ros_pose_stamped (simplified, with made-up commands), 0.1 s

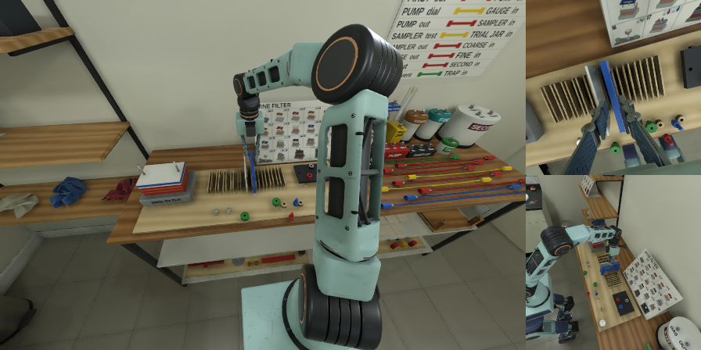R 560 93 163, 0 0 -100, -2 -100 0, 22. Base. Camera -1 124 639, 68 -9 -73, -14 -99 0
pose: {position: {x: 0.5597, y: 0.0926, z: 0.1626}, orientation: {x: 1.000, y: -0.011, z: -0.001, w: 0.001}}
gripper: {position: 0.0219}
base: {forward: 0.0000, left: 0.0000, turn_left: 0.000}

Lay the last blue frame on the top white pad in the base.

pose: {position: {x: 0.5594, y: 0.0925, z: 0.1410}, orientation: {x: 1.000, y: -0.011, z: -0.001, w: 0.002}}
base: {forward: 0.0001, left: 0.0002, turn_left: 0.000}
